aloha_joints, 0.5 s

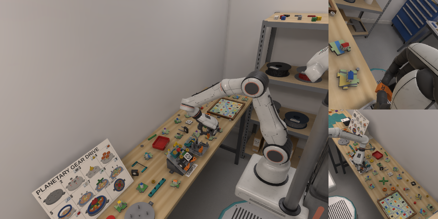R joints -1 20 107 -52 103 122, 472 -81 89, 0 0 -100, -82 -57 0, 4, tips 25 48 154, 26 83 157, 9 64 89, -14 60 80, -31 59 73. Torso joints 504. Base. Camera 3 916 1004, 54 -65 -54, -80 -60 -8
[-0.024, 0.341, 1.872, -0.904, 1.799, 2.121, 0.03, 0.025, 0.048, 0.154, 0.026, 0.083, 0.157, 0.009, 0.064, 0.089, -0.014, 0.060, 0.080, -0.031, 0.059, 0.073, 0.504, 0.000, 0.000, 0.000]

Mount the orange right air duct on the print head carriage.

[0.052, 0.448, 1.783, -0.643, 1.878, 2.460, 0.00, 0.025, 0.054, 0.152, 0.027, 0.077, 0.154, 0.009, 0.064, 0.089, -0.015, 0.060, 0.080, -0.030, 0.059, 0.073, 0.504, 0.000, 0.000, 0.000]
